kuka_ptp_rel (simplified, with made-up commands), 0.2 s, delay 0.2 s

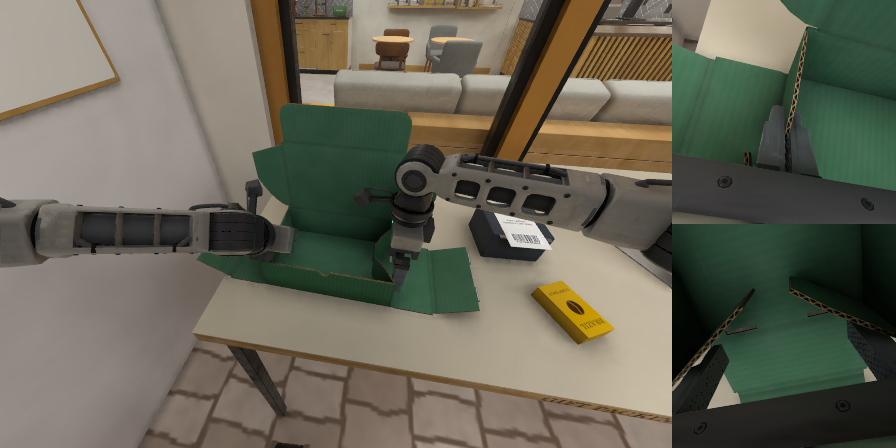R joints 81 27 -90 93 81 -86 -17, 455 -88 41, 0 0 -100, 99 -13 0, 109. L joints 77 49 -102 116 29 -61 81, 505 162 33, 67 -8 -74, -11 -99 0, 2. Torso joints 345. Base. Head 5 43. Camera 120 7 443, 73 6 -68, 9 -100 0

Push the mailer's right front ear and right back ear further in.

R: PTP_REL {A1 -0.48, A2 -2.63, A3 -0.05, A4 -2.22, A5 -0.40, A6 0.13, A7 0.46}
R: GRIP(109.7)
L: PTP_REL {A1 -0.02, A2 0.03, A3 -0.01, A4 -0.02, A5 -0.02, A6 0.06, A7 0.00}
L: GRIP(0.0)
